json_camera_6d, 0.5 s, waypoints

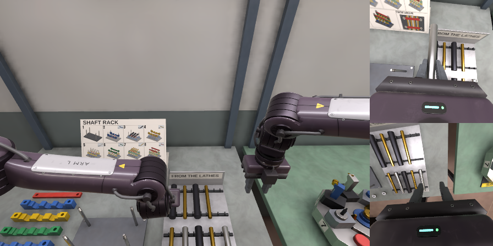R 220 202 528, 0 84 55, 100 1 -1, 42. L -70 249 596, 0 32 95, 100 0 0, 21. Base. Head 0 33. Camera 709, 0 -83 -55
{"right": {"position": [0.220, 0.202, 0.528], "rotation": [0.012, -0.548, 0.836, 1.000, 0.011, -0.007], "gripper": 0.042}, "left": {"position": [-0.070, 0.249, 0.596], "rotation": [-0.001, -0.947, 0.320, 1.000, 0.000, 0.003], "gripper": 0.021}, "base": [0.000, 0.000, 0.000], "head": [-0.001, 0.577]}

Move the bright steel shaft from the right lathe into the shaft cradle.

{"right": {"position": [0.220, 0.202, 0.527], "rotation": [0.012, -0.549, 0.836, 1.000, 0.011, -0.007], "gripper": 0.042}, "left": {"position": [-0.070, 0.248, 0.594], "rotation": [0.000, -0.950, 0.313, 1.000, 0.001, 0.003], "gripper": 0.000}, "base": [0.029, -0.007, 0.000], "head": [0.001, 0.578]}
